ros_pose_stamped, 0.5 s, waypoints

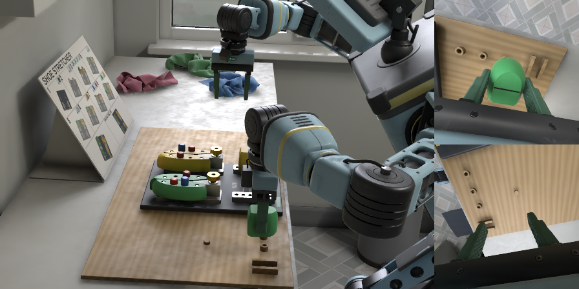R 507 -263 166, 0 0 -100, 100 0 0, 68. L 428 272 85, 0 0 -100, 0 100 0, 54. Base. Camera 484 1466 757, 3 -92 -39, -100 -5 3
right_pose: {position: {x: 0.5069, y: -0.2632, z: 0.1663}, orientation: {x: -0.708, y: -0.706, z: 0.001, w: 0.000}}
right_gripper: {position: 0.0681}
left_pose: {position: {x: 0.4280, y: 0.2716, z: 0.0853}, orientation: {x: 0.001, y: -1.000, z: -0.001, w: 0.000}}
left_gripper: {position: 0.0538}
base: {forward: 0.0000, left: 0.0000, turn_left: 0.000}

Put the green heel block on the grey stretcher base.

right_pose: {position: {x: 0.5066, y: -0.2633, z: 0.1663}, orientation: {x: -0.708, y: -0.706, z: 0.000, w: 0.000}}
left_pose: {position: {x: 0.4439, y: 0.1371, z: 0.0927}, orientation: {x: 0.001, y: -1.000, z: 0.000, w: -0.001}}
left_gripper: {position: 0.0440}
